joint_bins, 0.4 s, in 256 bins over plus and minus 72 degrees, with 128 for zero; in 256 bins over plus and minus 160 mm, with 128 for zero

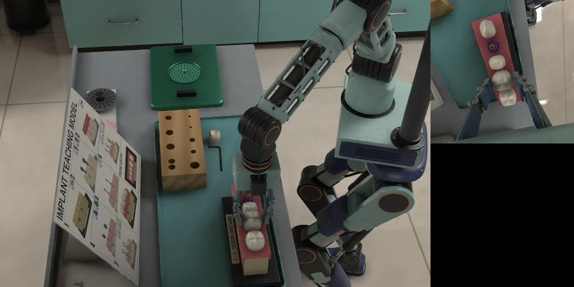R joints -74 32 -15 87 8 62 130, 272 488 134, 1 1 -100, -95 -30 -1, 49. Torso joints 333. Camera 155 1427 1318, 15 -69 -71, -98 -21 0

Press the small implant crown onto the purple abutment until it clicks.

128 127 128 127 128 130 128 99 128
